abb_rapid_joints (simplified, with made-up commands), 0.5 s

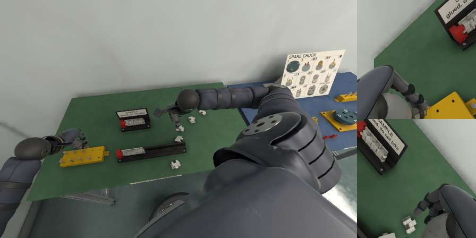R joints 28 65 -46 137 38 -87 73, 396 -257 137, -15 5 -99, 96 -22 -16, 25, tips 15 19 125, 15 74 126, 6 44 74, -10 40 66, -21 39 59. L joints 43 34 -53 96 40 -62 17, 589 129 91, 4 3 -100, -87 50 -2, 0, tips 16 -38 124, 24 -46 124, 7 -53 126, -10 -41 59, -21 -41 53. Torso joints 768. Base. Head -39 54. Camera 107 -46 650, 46 -37 -81, -63 -78 0
T_ROB_R: MoveAbsJ [28.4,65.3,-45.7,136.8,37.9,-87.0,73.5], v10, fine, tool0;
T_ROB_R: g_MoveTo 24.6;
T_ROB_R: Set_thumb [14.9,19.1,124.9];
T_ROB_R: Set_index [15.5,73.7,125.9];
T_ROB_R: Set_middle [6.2,43.8,74.3];
T_ROB_R: Set_ring [-10.1,39.8,66.3];
T_ROB_R: Set_little [-21.4,39.4,59.3];
T_ROB_L: MoveAbsJ [43.0,34.3,-52.5,95.6,40.1,-62.5,17.4], v10, fine, tool0;
T_ROB_L: g_MoveTo 0.0;
T_ROB_L: Set_thumb [15.9,-38.2,124.5];
T_ROB_L: Set_index [23.5,-46.1,124.3];
T_ROB_L: Set_middle [6.7,-53.1,125.8];
T_ROB_L: Set_ring [-9.8,-41.5,59.2];
T_ROB_L: Set_little [-21.4,-40.9,53.3];
Set_torso [767.8];
Set_base [0.0,0.0,0.0];
Set_head [-38.8,53.6];

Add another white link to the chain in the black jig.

T_ROB_R: MoveAbsJ [28.6,67.5,-44.1,135.3,44.2,-84.7,70.8], v20, fine, tool0;
T_ROB_R: g_MoveTo 25.1;
T_ROB_R: Set_thumb [14.9,18.1,124.9];
T_ROB_R: Set_index [14.9,74.7,125.8];
T_ROB_R: Set_middle [6.1,43.7,74.3];
T_ROB_R: Set_ring [-10.1,39.8,66.4];
T_ROB_R: Set_little [-21.1,39.4,59.3];
T_ROB_L: MoveAbsJ [43.1,34.3,-52.5,95.7,40.0,-62.6,17.4], v10, fine, tool0;
T_ROB_L: Set_thumb [15.3,-44.4,122.5];
T_ROB_L: Set_index [24.1,-48.1,124.9];
T_ROB_L: Set_middle [6.2,-47.2,122.8];
T_ROB_L: Set_ring [-10.0,-41.7,59.1];
T_ROB_L: Set_little [-21.0,-40.8,53.2];
Set_head [-38.7,53.6];
